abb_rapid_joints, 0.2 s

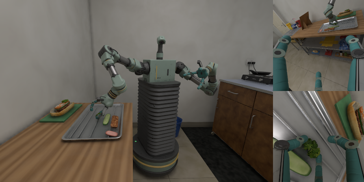R joints -44 123 5 104 -129 90 2, 346 -621 43, -23 -61 -76, -95 -5 32, 60, tips 0 -39 146, 30 17 146, -35 21 147. L joints 43 38 -14 131 -109 82 -114, 421 71 255, 24 -93 -27, -95 -28 12, 142, tips 0 82 147, 71 -41 147, -71 -41 147. Torso joints 272. Base. Camera 1172 -647 389, -91 33 -24, 34 94 1
T_ROB_R: MoveAbsJ [-44.2,122.5,4.9,104.5,-129.0,90.4,1.6], vmax, fine, tool0;
T_ROB_R: g_MoveTo 60.4;
T_ROB_R: Set_thumb [0.0,-39.0,146.4];
T_ROB_R: Set_index [30.4,17.5,146.0];
T_ROB_R: Set_middle [-34.6,21.2,146.6];
T_ROB_L: MoveAbsJ [42.7,37.7,-13.9,131.2,-109.2,81.8,-113.6], vmax, fine, tool0;
T_ROB_L: g_MoveTo 142.1;
T_ROB_L: Set_thumb [0.0,82.0,146.6];
T_ROB_L: Set_index [71.1,-41.0,146.5];
T_ROB_L: Set_middle [-71.1,-41.0,146.5];
Set_torso [272.2];
Set_base [0.0,0.0,0.0];

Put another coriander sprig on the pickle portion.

T_ROB_R: MoveAbsJ [-40.2,123.2,3.1,105.2,-127.9,91.6,-0.6], vmax, fine, tool0;
T_ROB_R: g_MoveTo 44.2;
T_ROB_R: Set_thumb [0.0,-33.8,145.5];
T_ROB_R: Set_index [28.8,16.6,145.4];
T_ROB_R: Set_middle [-29.5,16.1,145.2];
